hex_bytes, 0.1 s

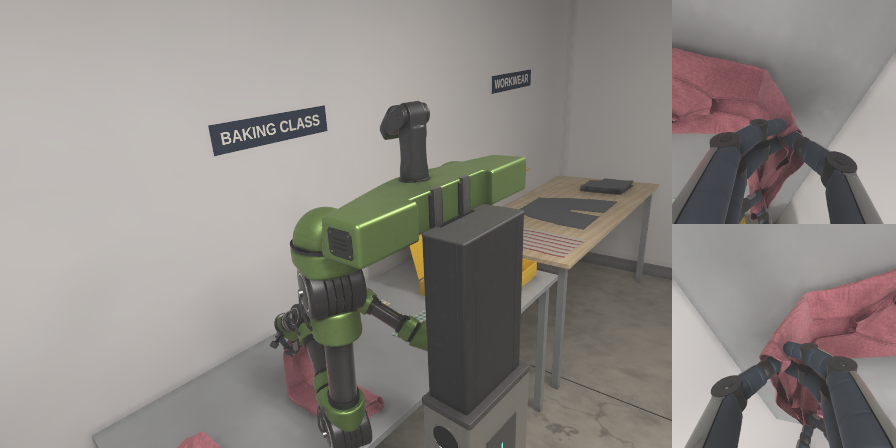R -138 844 1365, -36 92 16, 45 32 -83, 0, tips 0 -6 145, 12 8 146, -12 5 148. L -245 846 1266, -13 92 37, -80 -32 51, 0, tips 0 6 145, 12 -7 145, -12 -5 148. Base. Camera 1040, -3 32 95, 99 10 0

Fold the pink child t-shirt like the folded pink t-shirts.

8208B27B783E7FA81BFFF8008008008008008008008008008277537B67C87E580AFFF800800800800800800800800800800800800
